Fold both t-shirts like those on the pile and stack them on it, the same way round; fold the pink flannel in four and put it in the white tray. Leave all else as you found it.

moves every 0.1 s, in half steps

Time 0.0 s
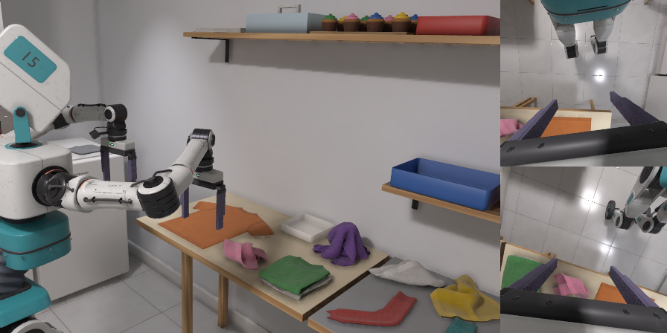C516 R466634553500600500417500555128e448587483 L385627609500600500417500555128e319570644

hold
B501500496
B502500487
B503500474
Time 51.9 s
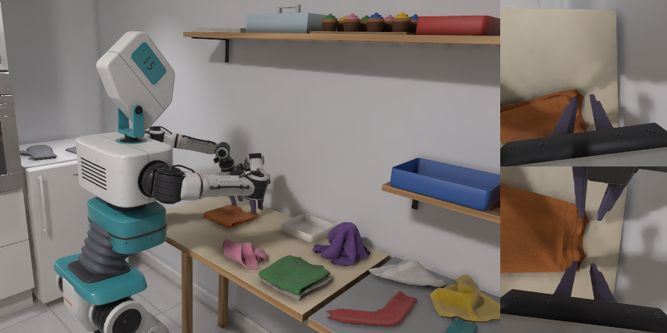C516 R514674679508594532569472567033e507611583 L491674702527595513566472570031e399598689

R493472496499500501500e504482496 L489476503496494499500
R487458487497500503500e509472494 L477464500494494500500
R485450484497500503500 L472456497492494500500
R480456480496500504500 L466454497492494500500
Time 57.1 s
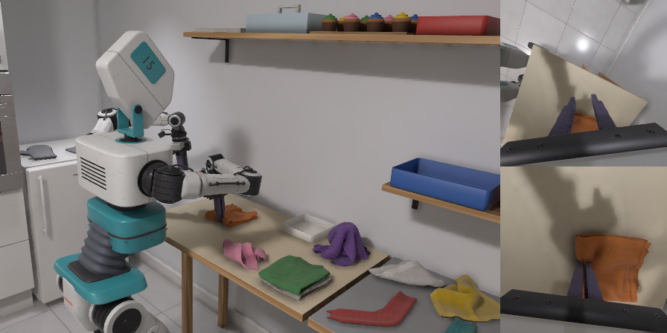C516 R474680662508599509569488571006e502612589 L431645694512599500516498599038e349583699

R503512500
hold
R503512500500500500490
hold
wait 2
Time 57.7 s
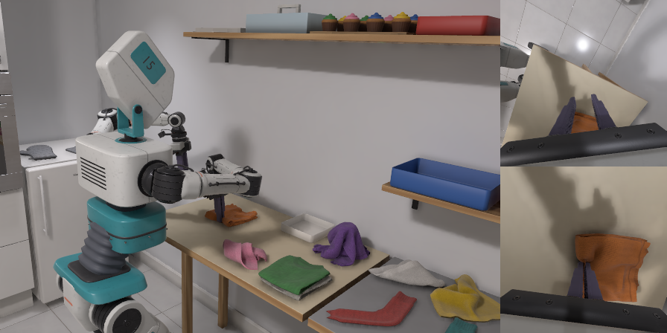C516 R475680663508599509569487571005e502612589 L431645694512599500516498599038e349583699

hold
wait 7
R503498500501500499500
R503482500503500497500
R504472501503500497500
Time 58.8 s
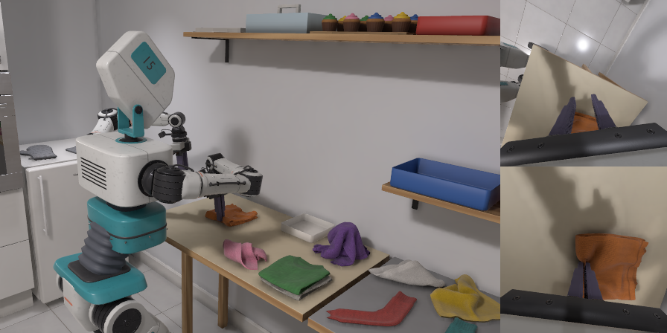C516 R475679663509599510569486571004e502611588 L431645694512599500516498599038e349583699

R503464503504502496500
R504462504504502496500
R506460506503500494500
R506460506
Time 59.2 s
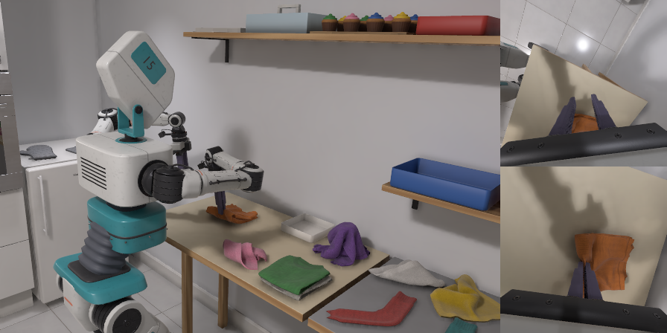C516 R476670664513598513569482570004e503606589 L431645694512599500516498599038e349583699

R506458506503500497500
R507458507
R511456511499500501500
R514454514
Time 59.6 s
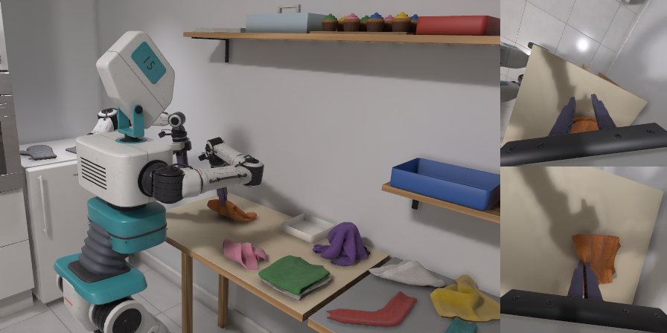C516 R478661665513598514569481570004e503601589 L431645694512599500516498599038e349583699

R515452519497500503500
R517452517497500503500
R515450516497500503500
R511452511497500503500
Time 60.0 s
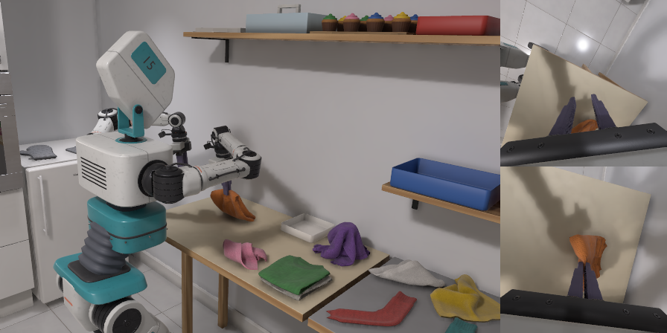C516 R481650669511599511569484570004e501596592 L431645694512599500516498599038e349583699

R508452509497500503500
R506452503497502503500
R503454500496504504500
R504454496496506504500
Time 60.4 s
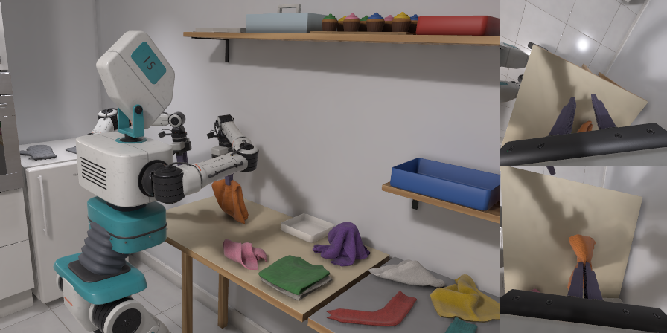C516 R482641670509599509570488570004e498590594 L431645694512599500516498599038e349583699

R504454493494506506500
R506456492494506506500
R506458489496506504500e493464499
R507456487496506504500e493454493
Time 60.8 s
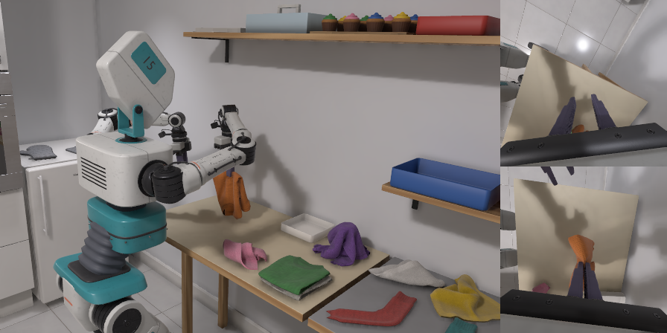C516 R484630668504600504574494567004e496583594 L431645694512599500516498599038e349583699

R507458487496506504500e493458493 Le499492499
R503474492e496476496
hold
hold
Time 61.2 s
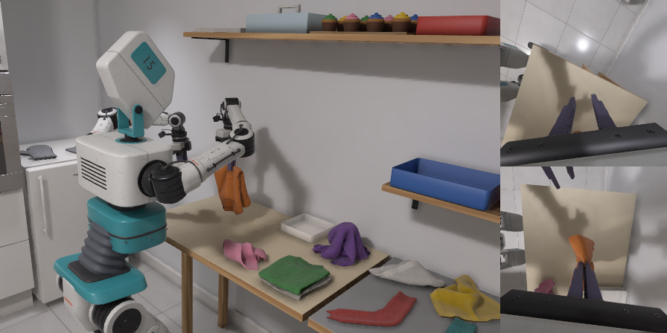C516 R484624666503600503576496565004e495578593 L431645694512599500516498599038e348582699

hold
hold
hold
hold
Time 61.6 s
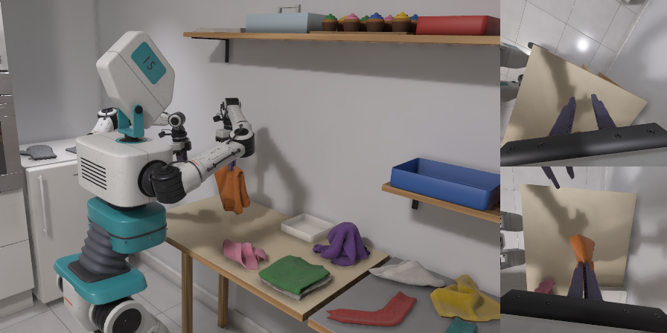C516 R484624666503600503576496565004e495578593 L431645694512599500516498599038e349582699

hold
hold
hold
hold
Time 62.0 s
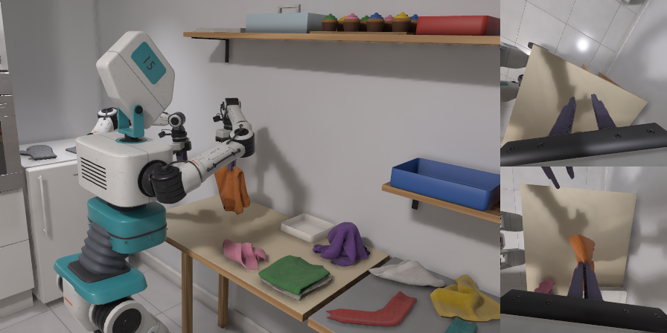C516 R484624666503600503576496565004e495578593 L431645694512599500516498599038e349582699

hold
hold
hold
hold
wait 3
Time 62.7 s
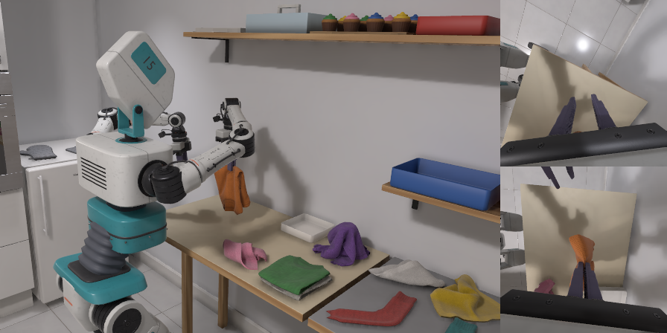C516 R484624666503600503576496565004e495578593 L431645694512599500516498599038e349582699

R509496489499514501500e507492487
R514494478500528503500e517482475
R516494470500532503500e521484470
R516496470499534501500
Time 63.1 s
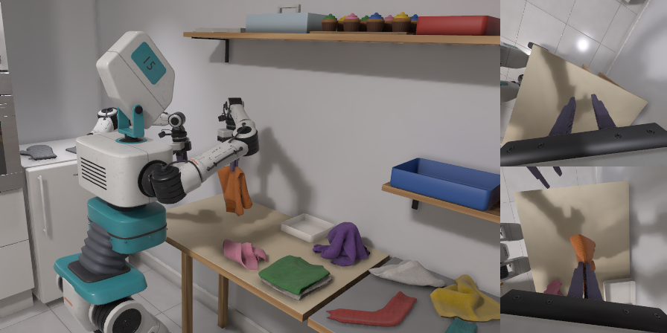C516 R487623662502600502586497552004e498575589 L431645694512599500516498599038e349582699

R517496472499534501500
R519496470499532501500
R519494470500532500500
R519494470500532500500
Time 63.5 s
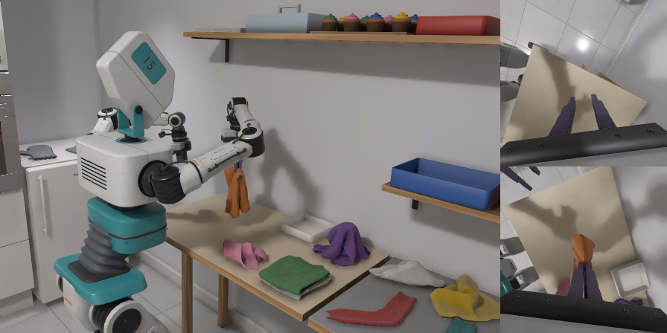C516 R491622655502600502597498525004e503574583 L431645694512599500516498599038e348582699

R519496470499532501500e516488470
R520496469499534501500e513480468
R520496469499534501500e513484468
R520496469499532501500
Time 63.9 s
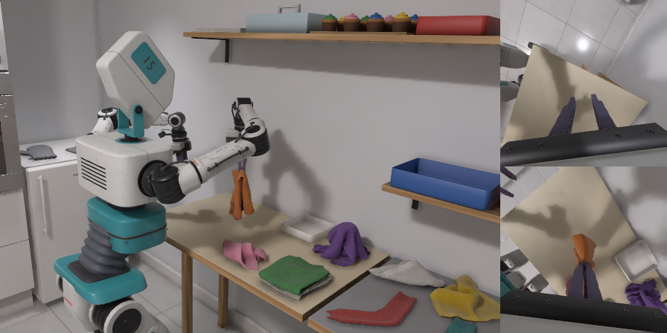C516 R495621649501600501600499503004e506571576 L431645694512599500516498599038e348582699

R521496470499532501500
R521496470500532500500
R520496469500532500500
R522498468499532501500
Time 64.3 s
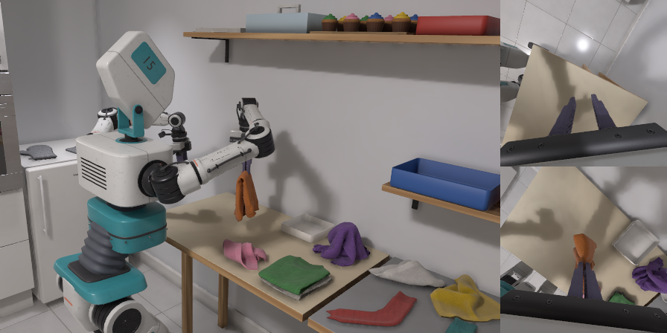C516 R500620641501600500597500476004e509571570 L431645694512599500516498599038e348582699

R524498468499534501500
R524498468499534501500
R524496468500532500500
R524498468500532500500
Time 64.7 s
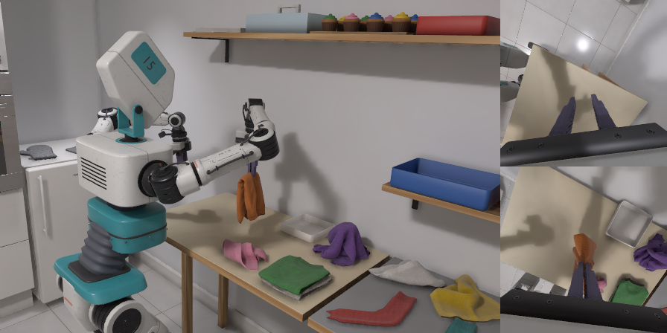C516 R506620634500600500588500452004e512571563 L431645694512599500516498599038e348582699

R524498468500534500500
R526498466500534500500
R526498466500534500500
R527498465500534500500
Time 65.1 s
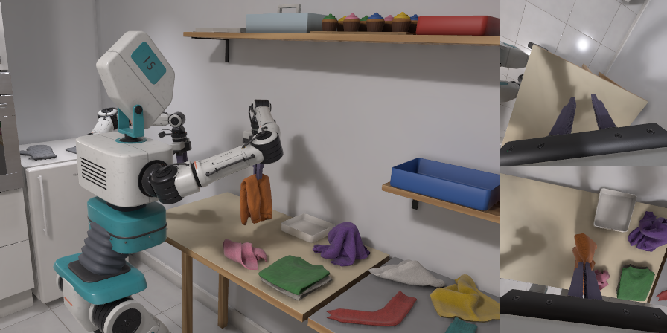C516 R511620628500600501574501433004e515571555 L431645694512599500516498599038e348582699

R527498465499534499500
R527498465499534499500
R527498465500534500500
R529498463500534500500
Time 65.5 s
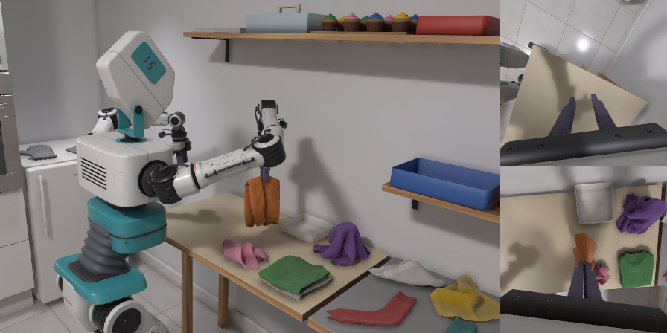C516 R518619619500600501552500414004e516572547 L431645694512599500516498599038e348582699

R530498462499534501500
R530498462499534501500
R529498463500534500500e500498466
R529500463499534499500e499498465
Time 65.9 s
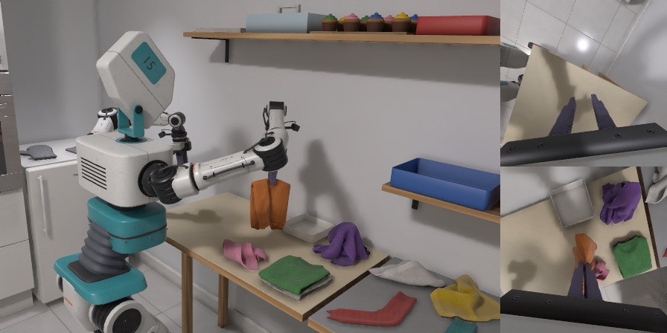C516 R524619611500600500528500404004e517572539 L431645694512599500516498599038e348582699

R529500463499534499500
R530498465500534500500
R531498464500534500500
R530500462500532500500
